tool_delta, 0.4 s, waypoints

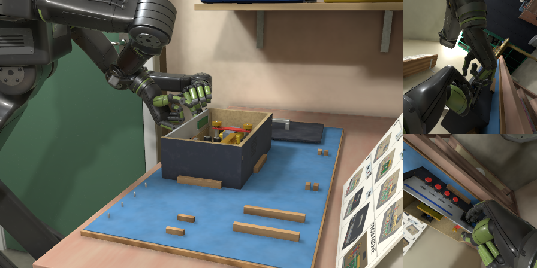R -36 285 1120, 93 2 -36, -3 100 -1, 34, tips 16 22 124, 24 71 126, 6 71 125, -10 40 66, -22 39 60. L -13 305 1163, 18 61 -77, 31 71 63, 0, tips 21 -44 81, 17 -50 125, 6 -44 75, -10 -40 66, -22 -39 60. Base. Camera 390, 0 29 96, 100 1 0

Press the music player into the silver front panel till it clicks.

R503498496501500500501t500500500i499500500m500500501r500500499l500500499 L498499501500499500500t500499501i500501500m500500500r500500500l500500500 B500500500
